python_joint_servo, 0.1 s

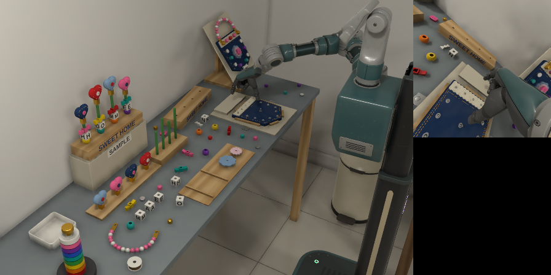R joints 82 67 -88 111 56 -62 52, 556 -257 83, -1 -2 -100, 100 0 -1, 68, tips 15 -10 123, 15 103 124, 6 43 74, -10 40 66, -22 39 59. Torso joints 622. Base. Camera -147 1459 1155, 37 -73 -57, -89 -46 0
arm.servo_j([1.433, 1.178, -1.530, 1.942, 0.986, -1.087, 0.902])
arm.gripper.move(0.068)
arm.move_thumb(0.015, -0.010, 0.123)
arm.move_index(0.015, 0.103, 0.124)
arm.move_middle(0.006, 0.043, 0.074)
arm.move_ring(-0.010, 0.040, 0.066)
arm.move_little(-0.022, 0.039, 0.059)
torso.move(0.622)
base.move(0.000, 0.000, 0.000)

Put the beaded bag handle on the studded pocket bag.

arm.servo_j([1.426, 1.129, -1.524, 1.953, 0.992, -1.081, 0.870])
arm.gripper.move(0.047)
arm.move_thumb(0.015, 0.005, 0.123)
arm.move_index(0.015, 0.087, 0.120)
arm.move_ring(-0.010, 0.041, 0.067)
arm.move_little(-0.021, 0.039, 0.059)
